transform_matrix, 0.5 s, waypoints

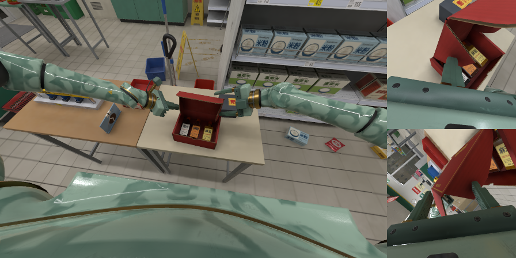R 483 -56 1038, 18 85 -50, -51 -35 -79, 80. L 484 135 987, 38 -67 -63, -87 -50 0, 0. Base. Camera 105 9 1450, 50 6 -86, 13 -99 0
right matrix: 0.842 -0.507 0.185 0.483 -0.398 -0.352 0.847 -0.056 -0.365 -0.787 -0.498 1.038; gripper: 0.080
left matrix: 0.312 -0.869 0.385 0.484 -0.553 -0.495 -0.670 0.135 0.773 -0.003 -0.635 0.987; gripper: 0.000
base: 0.000 0.000 0.000

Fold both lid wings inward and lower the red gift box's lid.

right matrix: 0.890 -0.373 0.263 0.478 -0.405 -0.379 0.832 -0.055 -0.211 -0.847 -0.489 1.029
left matrix: 0.311 -0.869 0.384 0.484 -0.552 -0.494 -0.671 0.135 0.773 -0.003 -0.634 0.987
